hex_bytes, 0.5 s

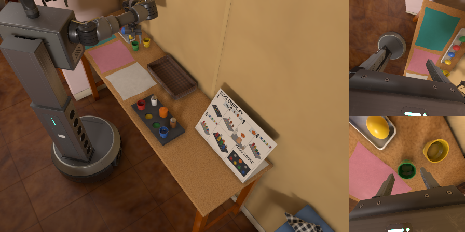R -267 1413 1642, 0 100 0, 100 0 5, 69. L -720 1136 1625, 0 100 0, 83 0 56, 110. Camera 1486, 1 82 58, 100 -1 0

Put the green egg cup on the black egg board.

80580E9AD8008008005EC800800800800800800000
